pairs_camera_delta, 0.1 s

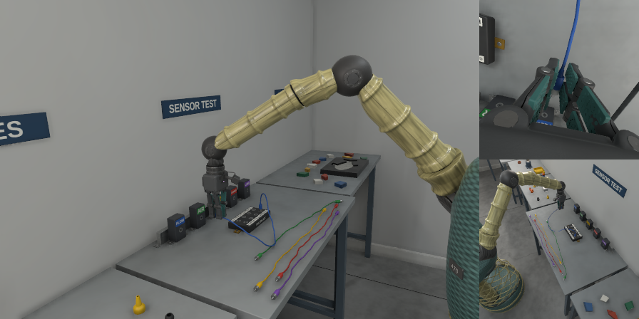R -78 187 1166, 3 97 23, -51 22 -83, 13. Base. Camera 590, -4 -97 -23

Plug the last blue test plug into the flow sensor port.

position x=-37 y=+26 z=+29 rotation rx=+0.1 ry=+0.1 rz=+0.6 grip=-13 | base forward=+0 left=+0 turn_left=+0.0
